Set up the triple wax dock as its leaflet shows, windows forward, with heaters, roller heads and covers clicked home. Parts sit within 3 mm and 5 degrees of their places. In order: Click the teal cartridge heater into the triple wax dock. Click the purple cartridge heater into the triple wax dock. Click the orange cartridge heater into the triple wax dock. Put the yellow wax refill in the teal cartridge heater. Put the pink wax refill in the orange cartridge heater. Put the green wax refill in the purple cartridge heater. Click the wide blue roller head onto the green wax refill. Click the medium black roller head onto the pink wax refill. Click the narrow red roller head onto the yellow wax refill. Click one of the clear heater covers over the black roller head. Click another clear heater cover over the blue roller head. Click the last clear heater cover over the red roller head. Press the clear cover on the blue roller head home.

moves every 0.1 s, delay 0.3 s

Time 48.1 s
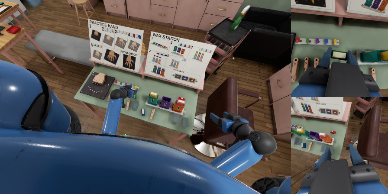C563 R592653301495574567600500508059e543651218 L477700365529574561590500456049e452652250

L501484500
L503468499
L508454497500499500500
L514445496
L522445493500499500500
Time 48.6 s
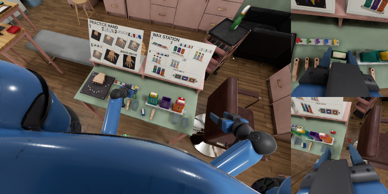C563 R592653301495575567600500508059e543651218 L477697365529574561590500456049e452652250

L530449490500498500500
L539455488500497500500
L546462486500497500500
L551472484500497499500
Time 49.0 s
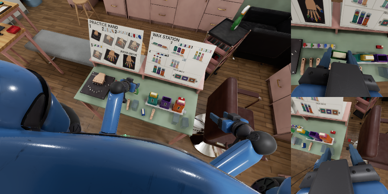C563 R592653301495574567600500508059e543651218 L483675363528574561591500458049e451652252

L555481483500497499500
L558490482500497499500
L558499481500497500500
L555510481500497500500
